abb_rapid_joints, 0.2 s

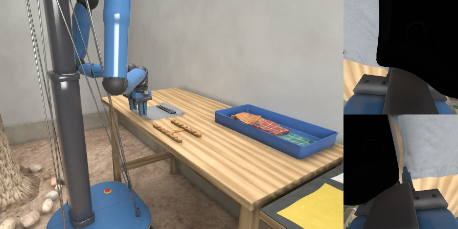R joints -45 -19 115 -1 -94 -45, 253 -50 34, 3 0 -100, 100 -1 3, 13. L joints -43 -22 116 -2 -93 -48, 250 69 34, 4 1 -100, -100 1 -4, 13. Torso joints 755. Base. Camera -340 -1231 478, 52 79 -32, 84 -55 1
T_ROB_R: MoveAbsJ [-45.2,-19.4,114.7,-1.5,-94.0,-44.6], vmax, fine, tool0;
T_ROB_R: g_MoveTo 12.9;
T_ROB_L: MoveAbsJ [-42.7,-21.9,116.3,-2.0,-92.9,-47.9], vmax, fine, tool0;
T_ROB_L: g_MoveTo 12.5;
Set_torso [755.4];
Set_base [0.0,0.0,0.0];

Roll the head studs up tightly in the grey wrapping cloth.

T_ROB_R: MoveAbsJ [-45.0,-19.2,114.7,-1.5,-94.2,-44.8], vmax, fine, tool0;
T_ROB_L: MoveAbsJ [-42.5,-21.7,116.3,-1.9,-93.1,-48.1], vmax, fine, tool0;
Set_base [0.0,0.1,0.0];
